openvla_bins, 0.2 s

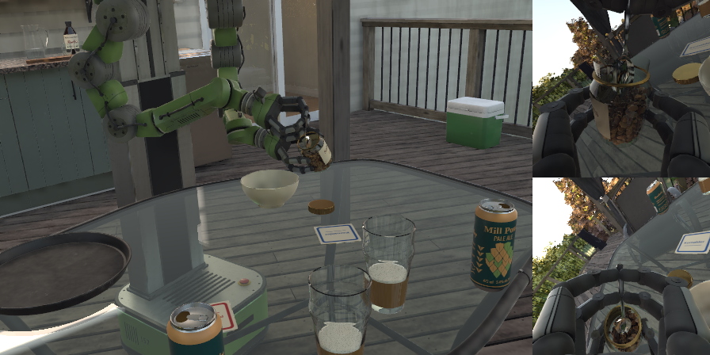R 104 -134 1342, 88 37 -31, -46 82 -33, 0, tips 18 -9 129, 18 5 129, -18 9 131, -18 -9 131. L 132 -69 1450, 84 27 -48, -48 79 -40, 66, tips 19 41 146, 18 -41 146, -18 -42 146, -18 40 146. Camera 518, -5 -94 -33

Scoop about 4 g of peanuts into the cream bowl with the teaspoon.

128 128 128 128 128 128 0 128 128 128 128 128 128 128 128 128 128 128 128 128 128 128 128 128 128 104 128 128 128 128 128 128 128 128 128 128 128 128
